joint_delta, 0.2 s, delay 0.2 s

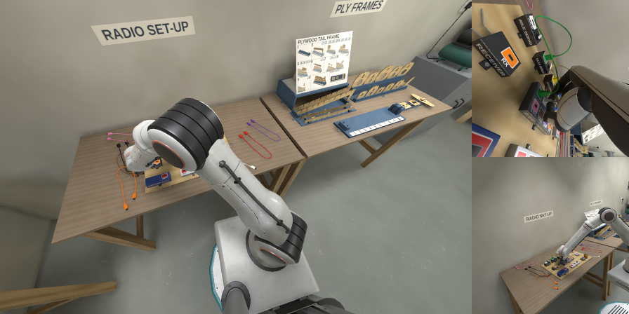R joints -48 34 103 127 -70 -81, 594 272 42, 14 -62 -77, 99 9 11, 0, tips 24 56 154, 26 78 156, 9 64 89, -14 62 80, -31 59 72. Torso joints 508. Base. Camera 12 140 714, 57 -15 -81, -25 -97 0

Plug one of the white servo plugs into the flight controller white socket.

R499499499503497497500t504505498i501494497m500500501r499500499l500501499 B500500500
